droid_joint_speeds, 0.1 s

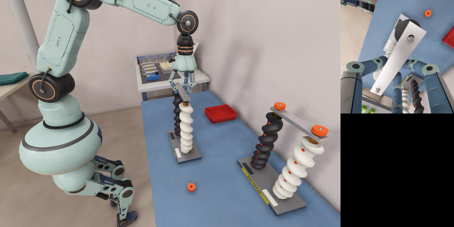R joints 32 25 84 2 69 -12, 435 -276 326, -8 1 -100, 93 -35 -8, 28, tips 0 -30 147, 14 9 145, -17 10 145. Torso joints 269. Base. Camera 78 -774 619, 41 72 -56, 84 -53 -7

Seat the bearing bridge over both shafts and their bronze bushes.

[0.00, 0.00, 0.04, 0.00, -0.04, 0.00, 0.91, 0.000, 0.000, 0.000, 0.000, 0.000, 0.000, 0.000, 0.000, 0.000, 0.000, 0.000, 0.000, 0.00]
